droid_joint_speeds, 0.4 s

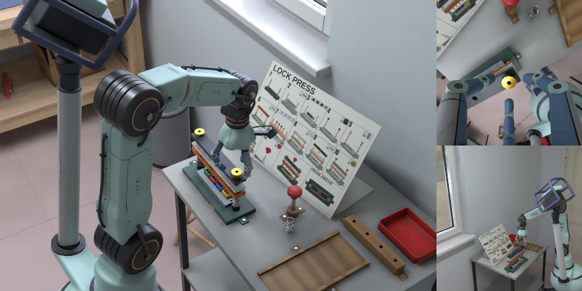R joints -11 -10 118 -3 61 170, 322 59 982, 1 0 -100, -92 -38 0, 56, tips 0 -36 147, 31 18 147, -31 18 147. Torso joints 149. Base. Camera -353 -783 1990, 45 61 -65, 81 -59 0

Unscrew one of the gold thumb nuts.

[0.00, 0.04, 0.07, 0.00, -0.11, 0.00, 0.68, 0.000, 0.014, 0.000, -0.013, -0.008, 0.000, 0.010, -0.005, 0.000, 0.000, 0.000, 0.000, 0.000]
